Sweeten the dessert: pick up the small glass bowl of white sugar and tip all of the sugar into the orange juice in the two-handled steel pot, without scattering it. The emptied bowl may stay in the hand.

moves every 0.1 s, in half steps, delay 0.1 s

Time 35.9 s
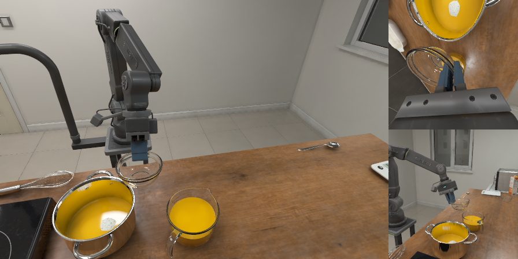C534 R470598357507592461480540589007

hold
R500498500499500498500
R500498500
hold
hold
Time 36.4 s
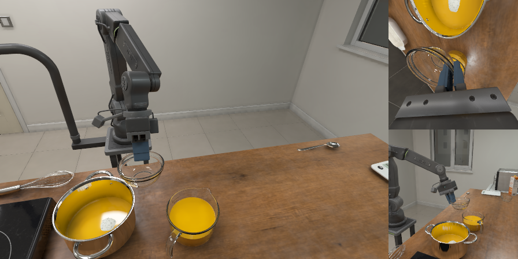C534 R470598357509591461481540589007

hold
R500500500
R500502500
hold
hold
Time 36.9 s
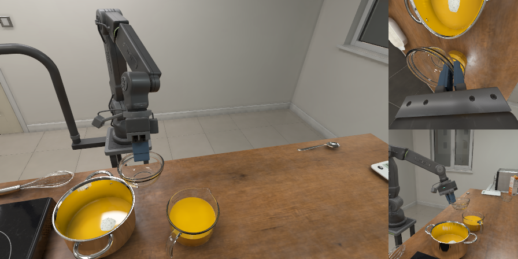C534 R470599356509591461481540589007

hold
hold
R500500500498500501500
hold
hold
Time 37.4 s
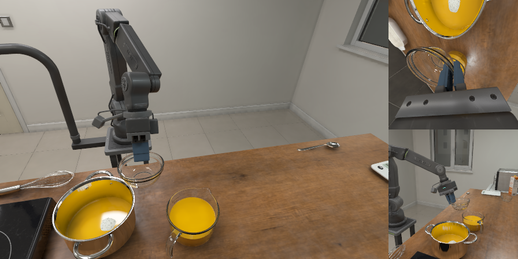C534 R470599357509591460481541589007

R500498500
hold
hold
hold
hold
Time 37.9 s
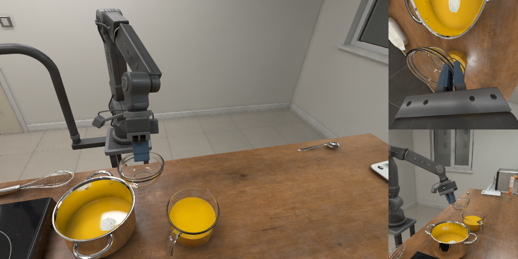C534 R470599357509591460481541589007

hold
hold
hold
hold
hold
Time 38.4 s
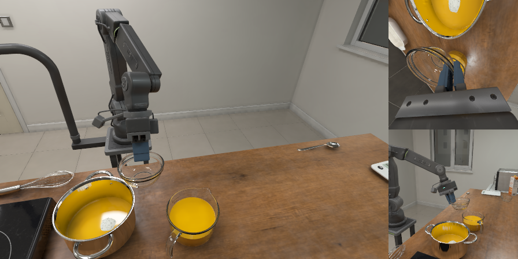C534 R470599357509591460481541589007

done
